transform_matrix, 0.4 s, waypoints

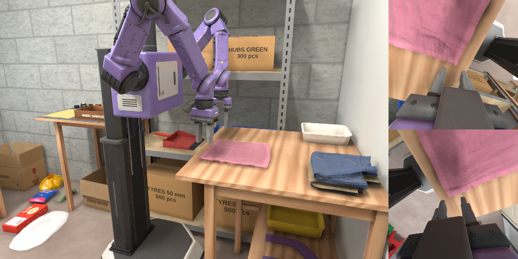R 327 -123 84, 0 0 -100, 97 -22 0, 36. L 327 113 84, 0 0 -100, -98 -19 0, 36. Base. Camera 618 -1017 393, -33 90 -28, 94 34 -1
right matrix: 0.224 0.975 0.000 0.327 0.975 -0.224 0.003 -0.123 0.003 -0.001 -1.000 0.084; gripper: 0.036
left matrix: 0.186 -0.983 0.002 0.327 -0.983 -0.186 0.000 0.113 0.001 -0.002 -1.000 0.084; gripper: 0.036
base: 0.000 0.000 0.000

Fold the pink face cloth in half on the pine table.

right matrix: 0.009 1.000 -0.002 0.327 1.000 -0.009 0.002 -0.121 0.002 -0.002 -1.000 0.086
left matrix: 0.010 -1.000 0.002 0.328 -1.000 -0.010 -0.001 0.111 0.001 -0.002 -1.000 0.087
base: 0.000 0.000 0.001
